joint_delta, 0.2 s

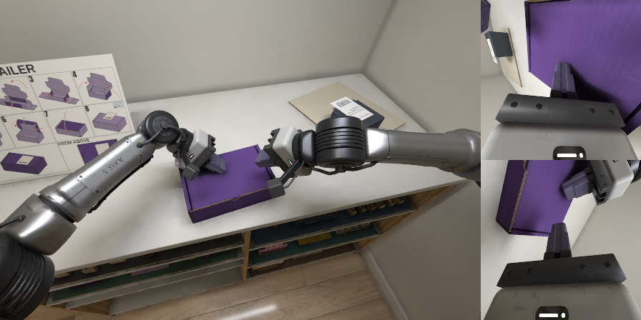R joints 84 67 -78 132 -115 56 -60, 489 -213 150, 62 42 -67, 46 49 74, 0. L joints 85 5 -88 62 -51 68 -147, 561 -131 83, -34 -65 -68, 10 69 -72, 0. Torso joints 362. Base. Head -25 51. Camera 230 -33 526, 57 -27 -78, -43 -90 0

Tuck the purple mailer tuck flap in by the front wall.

R522489487463472526586500 L498501495505498502506500 T497 B500500500
